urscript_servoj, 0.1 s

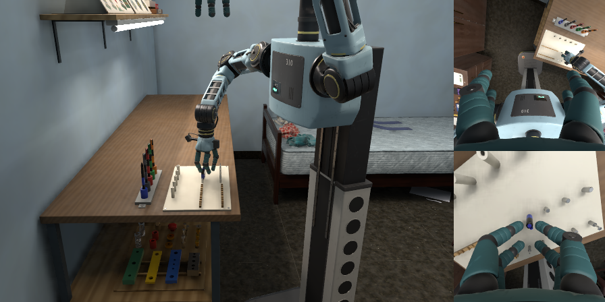R joints 24 82 -66 131 -126 65 9, 282 -298 49, 0 0 -100, -70 -71 0, 17, tips 19 -16 131, 19 17 131, -19 17 131, -19 -16 131. L joints 162 6 -120 67 -19 107 -37, 348 17 620, 0 0 -100, 0 -100 0, 112, tips 19 66 131, 19 -66 131, -19 -66 131, -19 66 131. Torso joints 787. Base. Camera 635 983 614, -30 -89 -35, -95 32 0
servoj([0.4204, 1.4294, -1.1585, 2.2795, -2.1975, 1.1360, 0.1632]) # right
rq_move(216) # right
set_thumb([0.019, -0.016, 0.131]) # right
set_index([0.019, 0.017, 0.131]) # right
set_middle([-0.019, 0.017, 0.131]) # right
set_ring([-0.019, -0.016, 0.131]) # right
servoj([2.8284, 0.0968, -2.0893, 1.1751, -0.3340, 1.8736, -0.6487]) # left
rq_move(0) # left
set_thumb([0.019, 0.066, 0.131]) # left
set_index([0.019, -0.066, 0.131]) # left
set_middle([-0.019, -0.066, 0.131]) # left
set_ring([-0.019, 0.066, 0.131]) # left
set_torso([0.787])
set_base([0.000, 0.000, 0.0000])

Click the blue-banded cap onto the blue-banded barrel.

servoj([0.4168, 1.4224, -1.1617, 2.2708, -2.2050, 1.1325, 0.1653]) # right
rq_move(217) # right
set_middle([-0.019, 0.016, 0.131]) # right
